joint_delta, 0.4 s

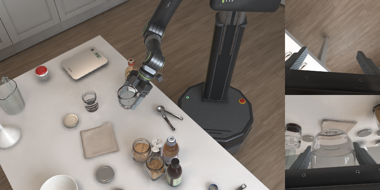R joints 2 27 108 -9 -83 55, 489 -469 156, 45 -53 -72, 77 64 0, 87. L joints 46 10 65 12 -110 7, 641 234 195, 0 0 -100, 0 100 0, 110. Torso joints 806. Camera 1276 -253 1168, -62 -12 -77, -13 99 -5

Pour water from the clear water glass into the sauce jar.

R518554487609454544490 L500500501500500500500
